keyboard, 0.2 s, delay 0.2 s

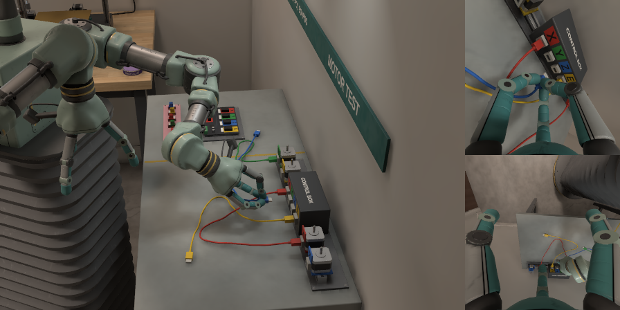R -280 618 916, 0 100 0, 36 0 93, 142, tips 0 -82 147, 71 41 147, -71 41 147. L 60 844 1104, 76 65 9, 64 -76 7, 5, tips 0 4 144, 13 -5 145, -13 -5 145. Base. Camera 914, -1 55 84, 100 1 0

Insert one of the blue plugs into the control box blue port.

L> d5 f2 s1 x5 middle 0 -1 0
